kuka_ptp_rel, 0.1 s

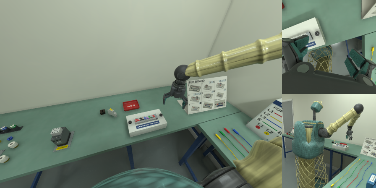R joints 170 49 4 132 -62 -58 75, 508 -374 219, -1 0 -100, -59 -81 0, 112. Torso joints 674. Base. Camera 132 -24 674, 75 -23 -62, -30 -96 0

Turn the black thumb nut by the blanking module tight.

PTP_REL {A1 -0.12, A2 2.10, A3 1.61, A4 -0.08, A5 -1.00, A6 -2.46, A7 0.91}
SET_torso({t1 -1.2})
